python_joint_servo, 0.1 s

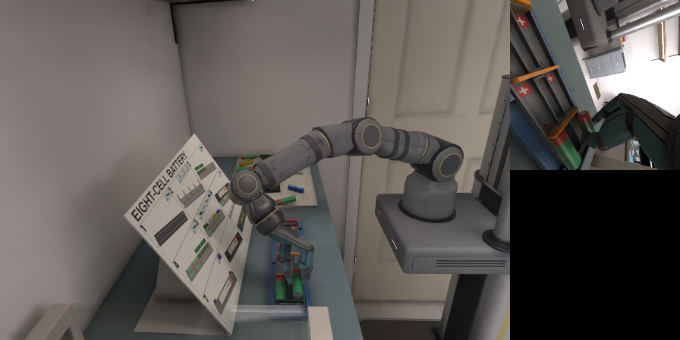R joints -19 61 22 46 21 95 -157, 443 334 911, 1 46 -89, -100 1 0, 7, tips 13 25 105, 13 52 105, 6 37 54. Torso joints 511. Base. Camera 461 853 1389, 9 -91 -41, -100 -8 -6
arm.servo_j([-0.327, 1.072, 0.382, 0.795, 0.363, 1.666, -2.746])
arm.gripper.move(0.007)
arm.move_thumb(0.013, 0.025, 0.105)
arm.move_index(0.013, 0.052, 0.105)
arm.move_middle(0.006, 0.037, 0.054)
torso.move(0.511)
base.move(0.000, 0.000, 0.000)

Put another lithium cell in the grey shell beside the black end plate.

arm.servo_j([-0.325, 1.076, 0.381, 0.809, 0.362, 1.650, -2.753])
arm.gripper.move(0.000)
arm.move_thumb(0.013, 0.031, 0.103)
arm.move_index(0.013, 0.046, 0.104)
arm.move_middle(0.006, 0.038, 0.054)
